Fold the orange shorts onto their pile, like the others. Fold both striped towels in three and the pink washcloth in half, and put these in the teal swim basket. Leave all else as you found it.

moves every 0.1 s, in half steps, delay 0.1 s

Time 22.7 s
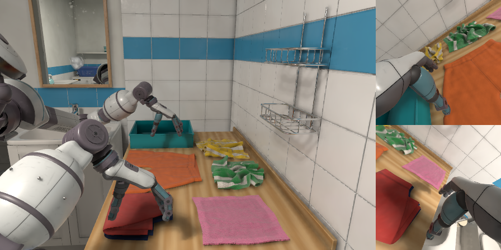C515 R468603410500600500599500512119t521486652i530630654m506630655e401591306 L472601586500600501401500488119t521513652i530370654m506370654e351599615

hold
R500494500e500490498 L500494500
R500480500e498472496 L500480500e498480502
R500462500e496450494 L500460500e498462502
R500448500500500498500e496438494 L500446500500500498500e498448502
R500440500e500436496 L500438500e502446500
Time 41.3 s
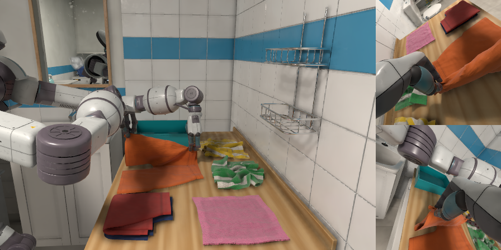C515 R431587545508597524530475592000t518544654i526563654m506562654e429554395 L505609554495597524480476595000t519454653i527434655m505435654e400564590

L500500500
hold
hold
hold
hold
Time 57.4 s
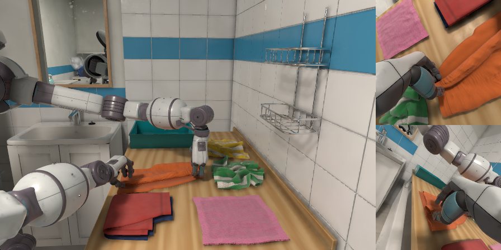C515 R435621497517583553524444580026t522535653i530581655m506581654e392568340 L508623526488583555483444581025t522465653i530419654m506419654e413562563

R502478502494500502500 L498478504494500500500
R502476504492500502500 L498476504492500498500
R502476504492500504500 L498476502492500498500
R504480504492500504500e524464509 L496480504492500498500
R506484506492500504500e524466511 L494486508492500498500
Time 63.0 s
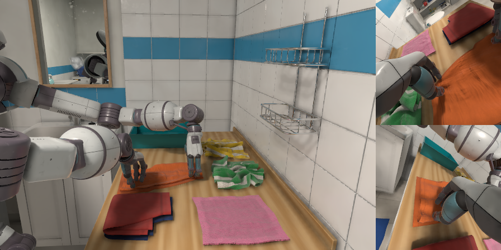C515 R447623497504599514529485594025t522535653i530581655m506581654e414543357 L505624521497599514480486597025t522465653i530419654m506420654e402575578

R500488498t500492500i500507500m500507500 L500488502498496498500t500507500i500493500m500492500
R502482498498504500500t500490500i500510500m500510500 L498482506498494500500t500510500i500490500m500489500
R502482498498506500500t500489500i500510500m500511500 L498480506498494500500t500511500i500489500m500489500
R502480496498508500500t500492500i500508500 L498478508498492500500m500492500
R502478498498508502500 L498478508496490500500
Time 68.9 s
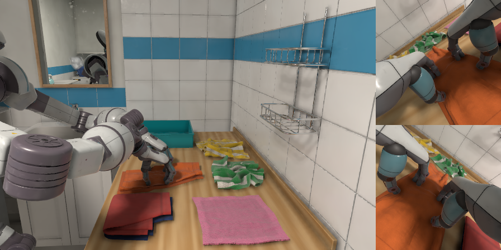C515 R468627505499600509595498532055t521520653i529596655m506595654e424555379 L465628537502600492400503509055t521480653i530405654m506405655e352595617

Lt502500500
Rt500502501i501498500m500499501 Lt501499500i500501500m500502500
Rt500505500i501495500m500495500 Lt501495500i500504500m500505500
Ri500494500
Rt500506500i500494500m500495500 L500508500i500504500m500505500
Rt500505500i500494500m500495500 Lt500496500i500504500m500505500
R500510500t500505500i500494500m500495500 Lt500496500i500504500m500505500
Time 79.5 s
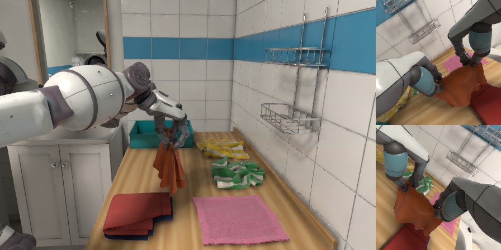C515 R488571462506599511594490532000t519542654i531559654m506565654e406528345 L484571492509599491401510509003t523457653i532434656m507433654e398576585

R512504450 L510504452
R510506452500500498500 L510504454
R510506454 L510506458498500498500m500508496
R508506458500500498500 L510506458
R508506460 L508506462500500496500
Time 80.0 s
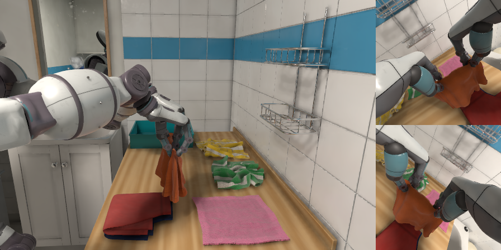C515 R491572450509599512594488532000t519542654i531559654m506565654e399530338 L487572480511599490401512509003t523457653i532434656m506433654e403576576

R508508464500500498500 L506504464
R508506466 L505504468
R505504470 L505504470
R503504474502500498500 L505506474
R503504478 L505504480498500498500
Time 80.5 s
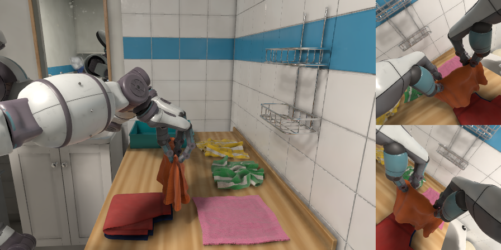C515 R492574441510599512594487532000t519542654i531559654m506565654e394531333 L488574472512599490401513509003t523457653i532434656m506433654e406576569

R503504486 L503502488
hold
R500500500
hold
hold
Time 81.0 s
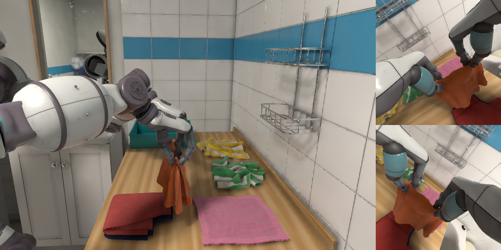C515 R493574439510599513594486532000t519542654i531559654m506565654e392532332 L489574470513599489401514508003t523457653i532434656m506433654e406577567

hold
hold
hold
hold
hold
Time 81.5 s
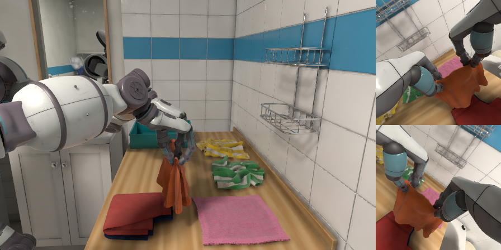C515 R493574439510599513594486532000t519542654i531559654m506565654e392532332 L489574470513599489401514508003t523457653i532434656m506433654e406577567

hold
hold
hold
hold
hold
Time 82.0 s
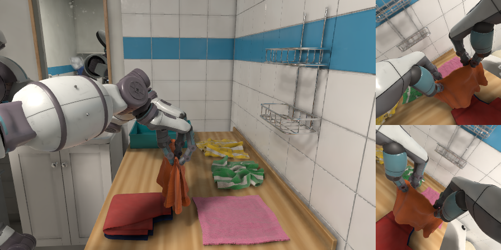C515 R493574439510599513594486532000t519542654i531559654m506565654e392532332 L489574470513599489401514508003t523457653i532434656m506433654e406577567

hold
hold
hold
R500508500500500498500 L498508500500500498500e498500508
R498518500e496500496 L498518500500500496500
R496528500500500496500 L498528500500500494500
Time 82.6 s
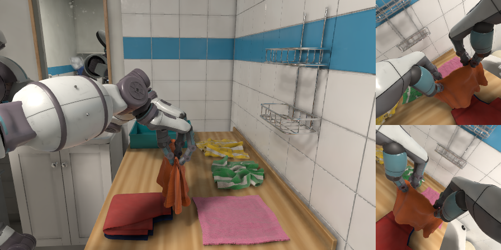C515 R493574439511599513594485532000t519542654i531559654m506565654e392532332 L489575469513599489401514508003t523457653i532434656m506433654e406577568

R496530500500500494500 L496530500500502494500
R496532498502500492500 L494532500500502494500
R492536498502500492500 L492536500500500494500
R490536498502500492500 L490538500500500492500
R486536499502500492500 L488536499500500490500
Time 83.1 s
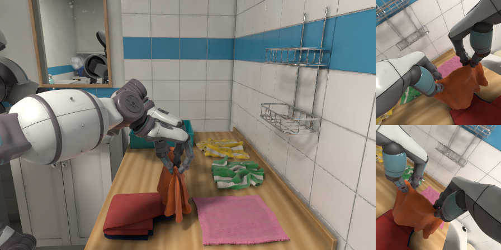C515 R492582439516598514593480532000t519542654i531559654m506565654e390535330 L488583469518598490402519509003t523457653i532433656m506433654e403583570

R484532497502500492500 L484532499498500490500e475524517
R476528497504500490500 L478528499498500490500e475522517
R468524495505500488500 L468526497499500488500e473526519
R458526494505500488500 L458526496499500488500
R454522492503500488500 L454522494499500488500
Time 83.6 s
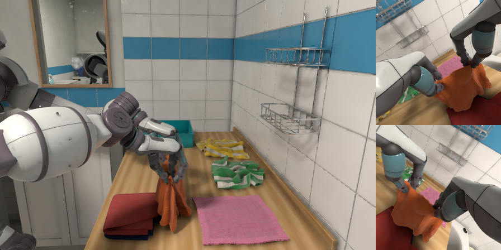C515 R487590439523596517591472531000t519542654i531559654m506565654e384539326 L484591469527596489404528509003t523456653i532433656m506433654e397589574

R454520492502500490500 L454520494501500488500
R454520494504500490500 L454522496500500490500
R458520494504498492500 L458520496498500490500
R460520494502498492500 L460520496498500492500e477520513
R462518494502500492500 L462518494500500492500
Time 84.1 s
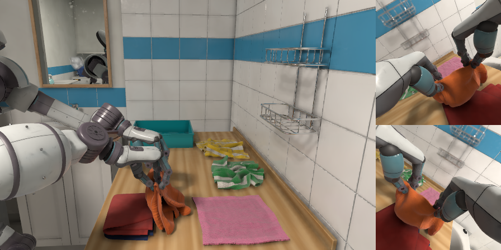C515 R476595437532593520588463530000t519542654i531559654m506565654e375543320 L473595468536592488408537508003t523456653i532433656m506433654e390597577

R464516494502500492500 L464516496500500494500
R466514496502500494500 L466516496500500494500
R470514497502500494500 L468514497500500494500
R472512497502500496500e474518491 L472510497500500494500
R478508499502500496500e474532493 L478508497500500496500
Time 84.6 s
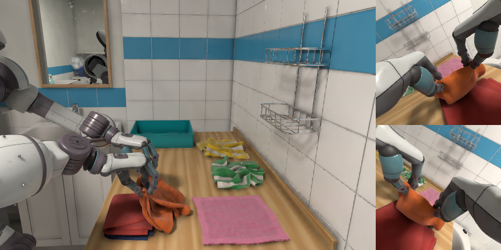C515 R468599436538590521585457529000t519542654i531559654m506565654e368545317 L464599467542590488410543508003t523456653i532433656m506433654e385602579

R484508499e474546495 L484506497
R488508497500500498500e476546497 L488506497500500498500
Re482532497
R498500498 L498502500
hold
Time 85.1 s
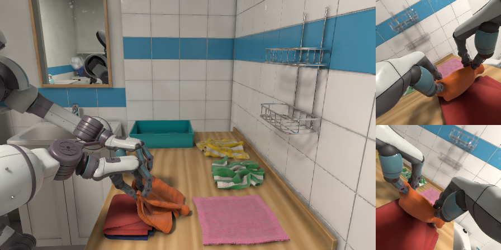C515 R464600436540589522585455529000t519542654i531559654m506565654e362554316 L460601466544589488411545508003t523456653i532433656m506433654e383604580

hold
hold
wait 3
R494502500e492514500 L494502500500502500500
R488506499500498498500e482526499 L488506499500502498500
R482510499e474540499 L482508499
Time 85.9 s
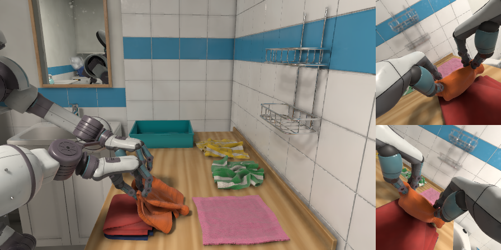C515 R464600436540589522584455529000t519542654i531559654m506565654e361555316 L460601466544589488411545508003t523456653i532433656m506433654e382604580

R480510499502498498500e468546499 L480510499498502498500
R478514499502498498500e464554502 L478512499
R476514497e460556502 L478514501500502498500
R474514497500498498500e456558504 L474512499500502498500
R472516497502498498500e454558508 L472516499500502498500
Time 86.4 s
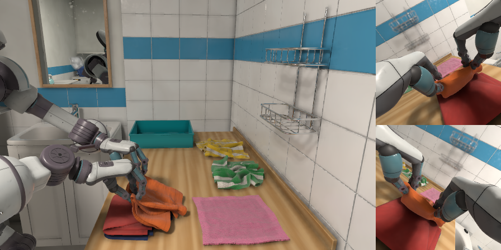C515 R459603435541588524583453530000t519542654i531559654m506565654e353567316 L455604466545588487412547509003t523456653i532433656m506433654e379606581

R472516497502498496500e450558510 L472516497498502498500
R470520497e448560510 L470520497500504498500
R470520497500498496500e447556512 L470518497500504498500
R470518497e447550512 L470518499500504498500
R472518497500498498500e448544510 L472518497498502498500
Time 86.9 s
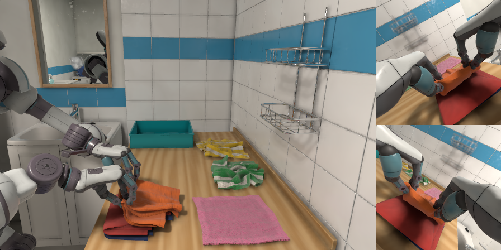C515 R451607435542587525582451531000t519542654i531559654m506565654e341581318 L448608465547587485413548511003t523456653i532433656m506433654e375609584

R472518497502498498500e449540512 L472516497500502496500
R472518497502496498500e449536512 L472516497500502496500
R474516497e453532512 L474516497
R478514497500498498500e460526510 L478516497500502498500
R480514497500498498500e464522508 L480514499
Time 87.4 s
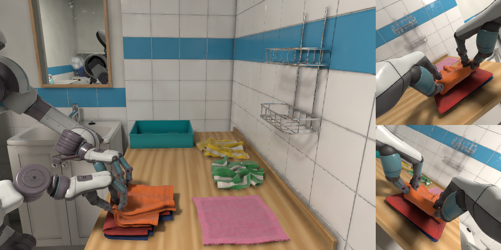C515 R445611434543586527580449532000t519542654i531559654m506565654e328591321 L441612464549586484415551513003t523456653i532433656m506433654e369612585

R482514497500498498500e468520509 L484512499500502498500
R486510497e472520509 L486510499
R492506500 L492506500500502500500
hold
R500500500
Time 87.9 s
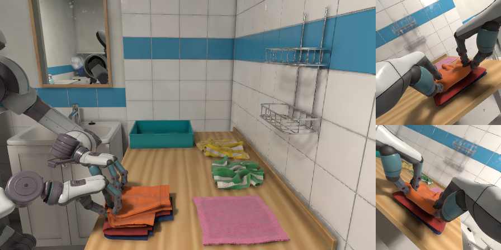C515 R441614433544585528579448533000t519542654i531559654m506565654e321596323 L437615464549585483415552514003t523456653i532433656m506433654e367614586

hold
hold
hold
R498500500t505527490i498487494m501495497e494508506 L498500500t501476492i497517493m500506497
Rt504511496i499503500m500506500e490514510 Lt500491496i498500498m500495499
R496500500t503491500i499524503m500520501e485518511 L496500500t499511500i498484499m500484500
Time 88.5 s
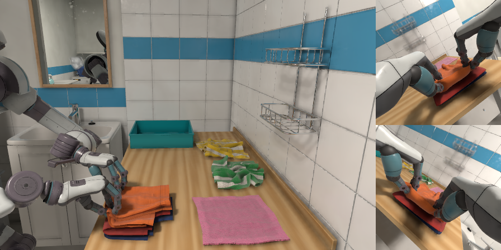C515 R441614433544585528579448533000t519542654i531559654m506565654e320596324 L437615464549586483415551514003t523456653i532433656m506433654e367614586

Rt502482501i499525501m500524501e487518511 L496498500t499520500i498479499m500479500
R496500500t502479501i498524499m500519500 L496500500t499522501i499479499m500482501
R496500500t500489500m500508500 L496500500t500511500i500489499m500491500
R496500500t500497499i499507499 Lt500503500i500497500
Ri500502500 L498500500
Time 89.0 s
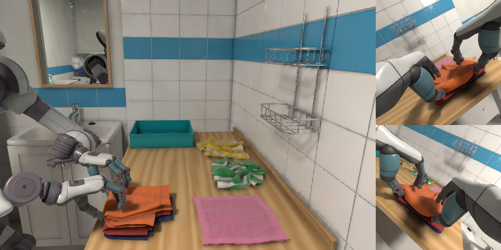C515 R440614433544585528579448533045t522525654i529589655m506591655e318599326 L436615464549585483415551514046t521476653i530409654m506409655e366614586

R498500500 L498500498t500499500
R496500500 L496500498
hold
R496498500 L496500500
hold
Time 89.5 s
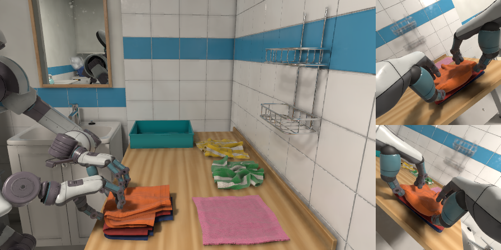C515 R439614433544585528579448533046t521525653i529591655m506591655e317599326 L435615464549585483415551514045t522475653i530409655m506409654e366614586

hold
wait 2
R496496498 L496494500
R492490498500500502500 L492490500
R490486496 L488484499500500502500
R488486497498500502500 L488484499500500504500
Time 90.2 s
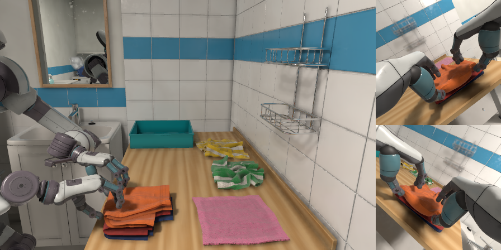C515 R438613433544585528579449533046t521525653i529591655m506591655e317598325 L434614464549585483415551514045t522475653i530409655m506409654e366615586

R488484497498500504500 L488482499e514494497
R490480498 L490482500502500504500e516492497
R494478498498500504500 L492478500e516492495
R494476500498500504500 L494474502500500504500e514492493
R498474500498498506500 L496474504500500506500e516490495
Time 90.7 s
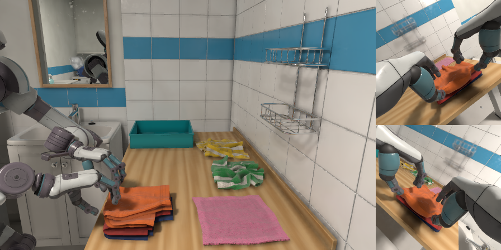C515 R435609432542587527580451534046t521525653i529591655m506591655e318593322 L432609464547587483414549514045t522475653i530409655m506409654e369613585

R504470500498498506500 L500470506502502508500e522484497
R510466502496496508500 L506464508504504508500e526474501
R514462509496496510500 L511462515504506510500e528468509
R520456511494496510500 L517456523504506510500e529462517
R523456515493496512500 L521456529503506512500e527458523
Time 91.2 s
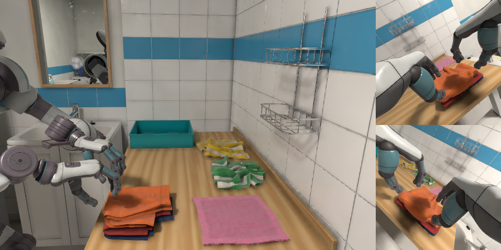C515 R436601433536590525582457537046t521525653i529591655m506591655e328585318 L432601465541590484411543517045t522475653i530409655m506409654e374608585

R527456515493496512500 L527456533503506512500e523454527
R531460517493496512500 L530462537503508514500e519454531
R531470521494494510500 L532470539503510512500e510456537
R531478523494492510500 L532476539504512510500e504456540
R531482527494490508500 L538480546506514510500
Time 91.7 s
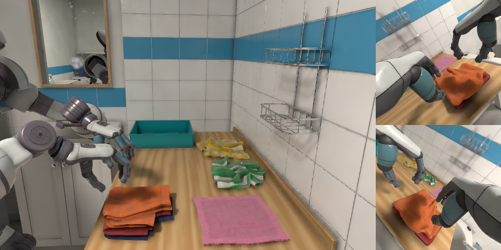C515 R443592437526594521585467542046t521525653i529591655m506591655e348581320 L438592474530594485409533524045t522475653i530409655m506409654e379598592

R531486529492488508500 L542484552506518508500
R532488535492488506500 L549488562508520508500
R534490542492488508500 L555490569508520508500
R536492546492488508500 L561488573506520508500
R536492550492486508500 L565490573506520508500
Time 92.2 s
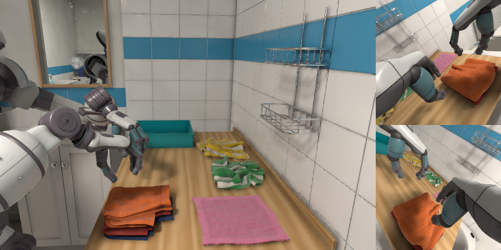C515 R450588444518597516582476552046t521525653i529591655m506591655e365585330 L449588487520597488411524540045t522475653i530409655m506409654e377586605

R536492552492486506500 L567490573506520508500e490450540
R536492554492488506500 L569492571506520506500
R536494554492488506500 L571492569506520506500
R534494554492488506500 L569494561508520508500
R532496553492488506500 L570494553508520508500
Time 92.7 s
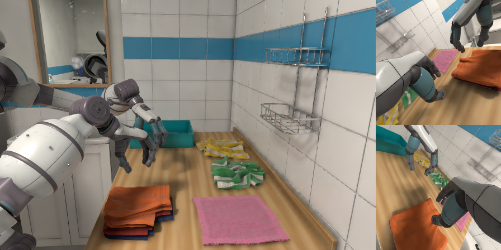C515 R459587457511599510576485563046t521525653i529591655m506591655e385588345 L465586505512599490419515556045t522475653i530409655m506409654e376575613

R530496551494488506500 L568496543508520506500
R528498547494488506500 L565498535506518504500
R524500545496490504500 L561500525504516504500
R522500545496492502500e536504550 L557500521504514502500
R520502545498492502500 L555502516504514502500
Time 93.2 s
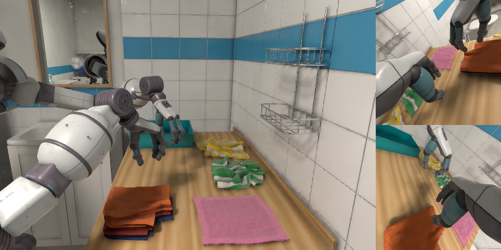C515 R466586469505600505570493571046t521525653i529591655m506591655e399586359 L482586516505600495428507569045t522475653i530409655m506409654e383569610

R520502543498492502500 L555502518504512500500e531482475
R518504541498492502500 L553502516502512500500
R518502541498494500500 L551502516502512500500
R516504539498494500500 L550504512502512502500
R514506539498494502500 L548506512502512502500
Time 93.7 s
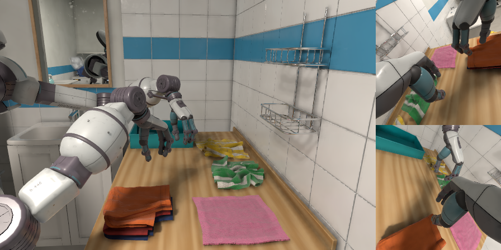C515 R471586480503600503565496576046t521525653i529591655m506591655e406586370 L495586520502600496437504577045t522475653i530409655m506409654e390566603

R514504537500494502500 L546506510502510500500
R512504535500494500500 L542504510502510500500
R513506533498494500500 L540504508502510500500
R511506531498494500500 L538504508502510500500
R509506528e511504531 L536506506502508500500
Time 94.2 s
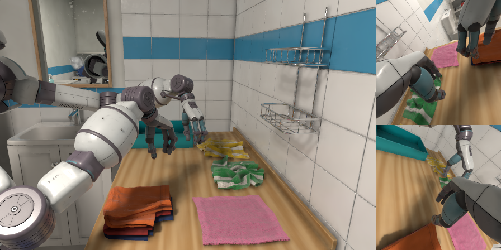C515 R475588489501600501561498579046t521525653i529591655m506591655e411585378 L507588523501600498445502583045t522475653i530409655m506409654e398563594

R507506526500496502500 L534506506502506500500
R507506526500496502500 L530506503502506500500
R507504522500496500500 L526504503502506500500
R505504518 L520504503502506500500
R504502510500498500500 L512502503
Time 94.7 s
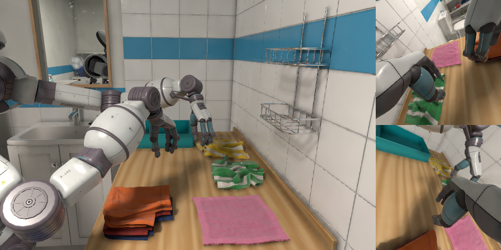C515 R477589496500600501558500581046t521525653i529591655m506591655e414586385 L515589524500600499450501587045t522475653i530409655m506409654e404560586

hold
hold
hold
L500500500 B503501501
B512505504
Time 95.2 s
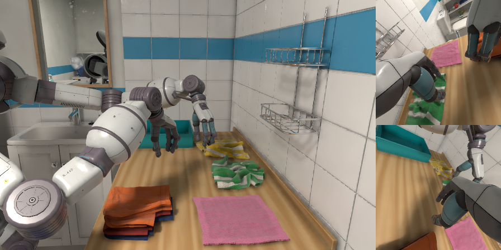C515 R477590497500600500557500582046t521525653i529591655m506591655e415585386 L516589525500600499452500587045t522475653i530409655m506409654e405559585

B525511507
B538516511
B549521515
B557525518
B561527518
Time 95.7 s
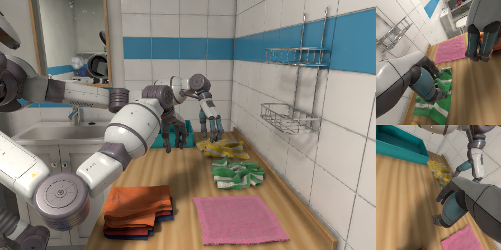C515 R489589510500600501555499584046t521525653i529591655m506591655e430586397 L527589538500600500449500586045t522475653i530409655m506409654e414559595

B560526518
B557525517
B550522516
B541518512
B529512509
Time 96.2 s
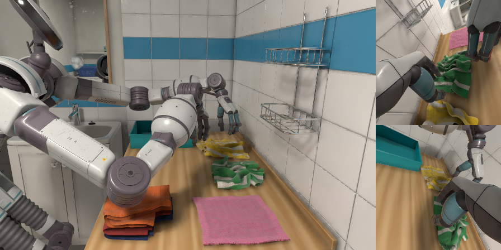C515 R514590539500600500550500587046t521525653i529591655m506591655e461585422 L551590570500600499444501583045t522475653i530409655m506409654e434559619

B516506505
hold
hold
hold
hold
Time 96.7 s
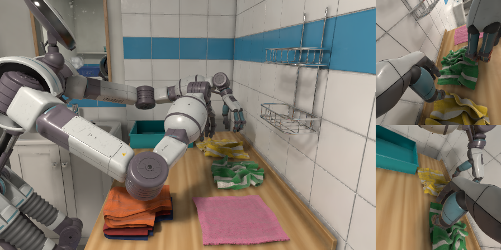C515 R520590547500600500548500588046t521525653i529591655m506591655e470585429 L556590578500600499442500582045t522475653i530409655m506409654e439559626

hold
hold
hold
hold
R506504504t500502500i500498500m500497500 L506504492t500499500i500503500m500502500
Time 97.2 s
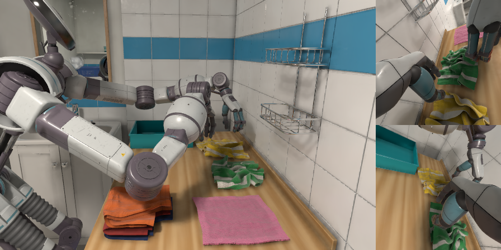C515 R520590547500600500548500588046t521525653i529591655m506591655e470585429 L556590578500600499442500582045t522475653i530409655m506409654e439559626

R515512513t500505500i500495500m500495500e508488502 L517512487500502498500t500496500i500505500m500504500
R523518519e514476501 L525520479m500504500
R527520519500498500500t500501500i500498500m500499500e516466497 L529522477502502498500t500501500i500501500m500499500
R527524521t500508499i500494499m500497499e516464499 L531522473502502496500t500495499i500504499m500501500
R529528523t500501500i500499500m500499500e518460499 L533524471502504496500t499500500i500501500
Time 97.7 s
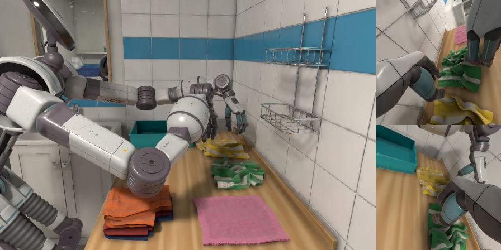C515 R524593550500600500548500588037t522529653i529587655m506586655e472582430 L560593575500600500443501582038t522472653i530414655m506413654e442560621

R529532525t500503500i500497500m500498500e518458499 L533532471502504496500t500499500i500501500m500500501
R529536523t500497500i501502500m500501500e518456499 L535536474502504496500t500494499i500504499m500502499
R527538521500498498500t500498501e518454503 L535538476502504494500t500500501i500499500m500501500
R523540521i500502500e516456501 L531540475502504494500t500499500i500501500
R521540519502498500500e514458503 L527542479502504494500t500502501i500497501
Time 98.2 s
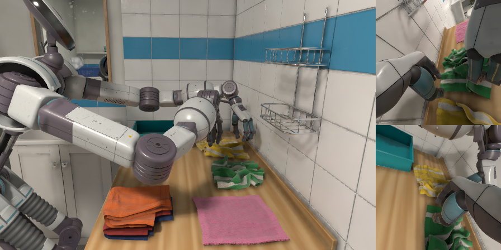C515 R531601556500600499547501588034t521531653i530585654m506585654e477571430 L569601568504600501446501584031t522468652i530417654m506414654e448560611

R517544515502498500500e512462501 L525544481502504494500
R513544513e510468500 L523544483
R512546511502498498500e508472500 L521546487502502498500
R510544508e508476502 L518546491502502498500
R508542506502498498500e506478502 L516544493
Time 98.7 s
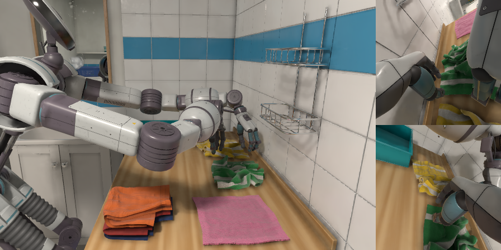C515 R535612560500600500545500589035t521530654i530586654m506586654e480561431 L575612563507600502449502586035t521470653i530415655m506414654e452561601

R504540506e506482504 L512544493500502498500
R504536504e504484502 L510538494
R502532502502500500500e504488502 L506534496
R502526500e502494500 L506528500502500498500
R500516500e500496500 L504516498
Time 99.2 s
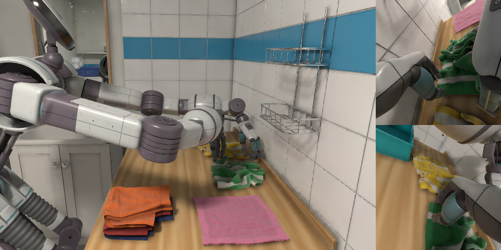C515 R537622561501600501544499590035t521530654i530586654m506586654e481557432 L578622562508600502450502587035t521470653i530415655m506414654e454562593

R500506500
hold
hold
hold
hold
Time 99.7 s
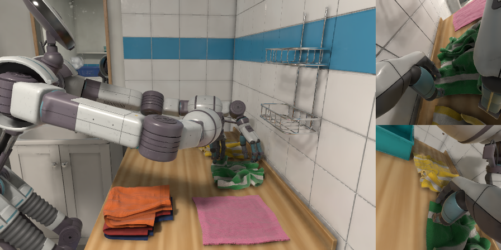C515 R537624561501600502544498590035t521530654i530586654m506586654e481556432 L579624562508600503450502587035t521470653i530415655m506414654e454562592

hold
R500504500 L500504500
R500514500 L500514500
R500522500500498500500 L500522500
R500524500 L502524500
R500518500 L502518502
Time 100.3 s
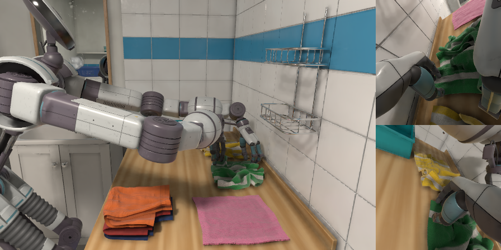C515 R537627561501600502544498590035t521530654i530586654m506586654e481557432 L579627562508600503450502587035t521470653i530415655m506414654e454563591

R500512500 L502510500
L500508500
Rt500500499 L502510500
R500508500
Lt500501500
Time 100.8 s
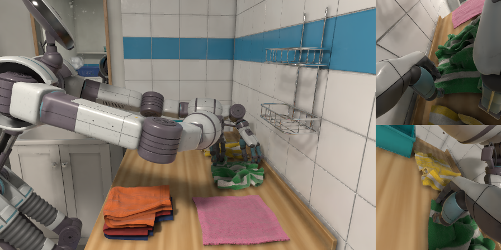C515 R537627561501600501544499590035t521530653i530586654m506586654e481558433 L579629562509600503450502587035t521469653i530415655m506414654e455563589

hold
R502508500
Rt501503500i500498500m500499500
Rt501507499i500495499m500498499
Rt501509499i500494499 L502510502i501499500
Rt501507499i500496499m500498500
R500508500t500502500i500499500
